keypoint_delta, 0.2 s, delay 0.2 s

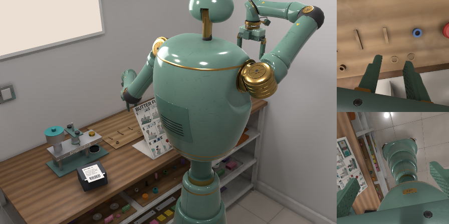R 362 531 1497, 0 100 0, 68 0 -74, 110. L -245 962 1790, 0 100 -1, 94 0 34, 34. Base. Camera 1113, -1 48 87, 100 3 0

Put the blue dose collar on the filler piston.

R500500500 L535578543495499510504499491
